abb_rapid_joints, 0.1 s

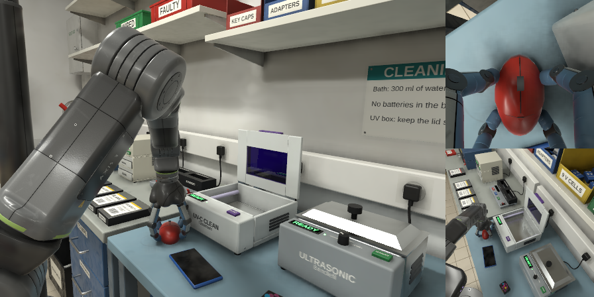R joints -27 33 63 107 144 -57 -46, 125 468 20, 1 8 -100, 87 -49 -3, 69, tips 0 -43 146, 41 1 146, 1 43 146, -42 -2 146. Camera 317 -290 385, -6 98 -17, 100 7 2
MoveAbsJ [-26.8,32.9,62.8,106.7,144.4,-56.9,-46.4], vmax, fine, tool0;
g_MoveTo 69.2;
Set_thumb [0.0,-42.5,146.2];
Set_index [41.3,0.8,146.0];
Set_middle [1.1,42.7,146.1];
Set_ring [-42.3,-1.6,146.2];

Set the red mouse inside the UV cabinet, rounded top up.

MoveAbsJ [-26.8,32.9,62.8,106.7,144.4,-57.0,-46.4], vmax, fine, tool0;
g_MoveTo 53.4;
Set_thumb [0.0,-29.4,142.6];
Set_index [22.9,-1.9,140.8];
Set_middle [-0.3,23.6,140.4];
Set_ring [-23.7,2.4,140.9];
